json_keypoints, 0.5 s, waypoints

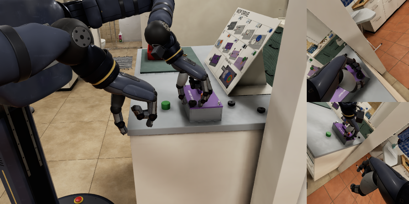R 451 -106 1006, 0 0 -100, 69 72 0, 27, tips 15 17 124, 15 75 125, 6 43 74, -10 41 66, -21 39 59. L 516 147 952, 0 -1 -100, -99 -16 0, 32, tips 15 -23 124, 23 -70 126, 6 -70 125, -10 -40 66, -21 -39 59. Base. Camera 656 -509 1286, -34 83 -45, 93 36 -4
{"right": {"points": [450.9, -106.1, 1126.2, 435.1, -123.2, 1006.2, 467.5, -89.5, 1006.3], "thumb": [15.3, 17.5, 124.4], "index": [15.2, 75.4, 125.2], "middle": [6.5, 43.1, 73.7], "ring": [-9.8, 40.6, 65.6], "little": [-21.5, 39.3, 59.4]}, "left": {"points": [515.9, 148.1, 1071.5, 490.4, 142.5, 951.5, 541.7, 151.0, 951.5], "thumb": [15.2, -23.1, 124.3], "index": [23.4, -70.0, 125.6], "middle": [6.5, -70.2, 125.4], "ring": [-10.1, -40.4, 65.9], "little": [-21.3, -39.5, 59.2]}, "base": [0.0, 0.0, 0.000]}

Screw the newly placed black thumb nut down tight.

{"right": {"points": [451.2, -106.6, 1125.9, 435.3, -123.5, 1005.9, 467.6, -89.9, 1005.9], "thumb": [15.2, 17.6, 124.4], "index": [15.2, 75.2, 125.2], "middle": [6.5, 43.4, 73.5], "little": [-21.1, 38.5, 58.9]}, "left": {"points": [518.1, 145.1, 1070.4, 509.9, 119.8, 950.5, 525.2, 169.7, 950.3], "thumb": [15.3, -23.0, 124.3], "index": [23.4, -70.1, 125.6], "middle": [6.5, -70.3, 125.4], "ring": [-10.2, -40.1, 65.9], "little": [-21.6, -39.5, 58.6]}, "base": [0.0, -0.1, 0.000]}
